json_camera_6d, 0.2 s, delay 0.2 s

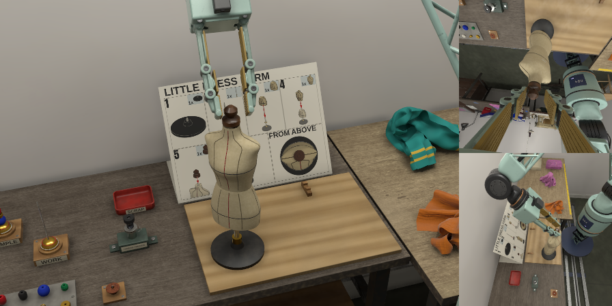R 6 -96 1167, 15 98 -15, 98 -13 13, 48. Camera 1009, -4 -81 -59
{"arm": {"position": [0.006, -0.096, 1.167], "rotation": [-0.108, 0.162, 0.981, 0.983, -0.128, 0.129], "gripper": 0.048}}

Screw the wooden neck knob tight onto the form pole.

{"arm": {"position": [0.005, -0.095, 1.163], "rotation": [-0.364, -0.198, 0.910, 0.915, -0.260, 0.309], "gripper": 0.048}}
